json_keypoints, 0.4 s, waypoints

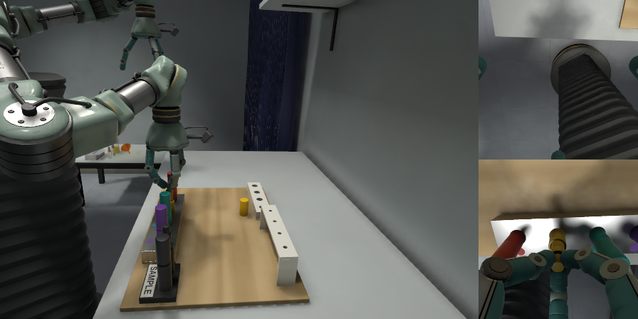R 333 -421 116, -1 1 -100, -90 -44 0, 6, tips 0 -12 145, 9 5 145, -9 6 145. L 452 -25 360, 0 0 -100, 0 -100 0, 142, tips 0 82 147, 71 -41 147, -71 -41 147. Base. Camera 76 -1011 400, 58 74 -33, 79 -61 4
{"right": {"points": [333.8, -421.6, 235.9, 344.7, -415.3, 115.8, 321.2, -426.7, 116.0], "thumb": [0.0, -11.6, 145.3], "index": [9.4, 5.3, 145.5], "middle": [-9.0, 5.8, 145.2]}, "left": {"points": [452.1, -24.8, 480.4, 451.9, -105.7, 360.3, 451.7, 56.4, 360.5], "thumb": [0.0, 82.0, 146.6], "index": [71.1, -41.1, 146.5], "middle": [-71.1, -41.1, 146.5]}, "base": [0.0, 0.0, 0.000]}

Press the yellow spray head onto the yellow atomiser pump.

{"right": {"points": [331.9, -421.2, 222.1, 347.0, -412.5, 102.2, 316.0, -427.5, 102.1], "thumb": [0.0, 9.9, 131.6], "index": [-15.5, -10.6, 125.6], "middle": [15.4, -9.4, 126.4]}, "left": {"points": [452.5, -24.7, 480.3, 452.5, -105.7, 360.3, 452.2, 56.4, 360.4]}, "base": [0.0, -0.2, 0.000]}
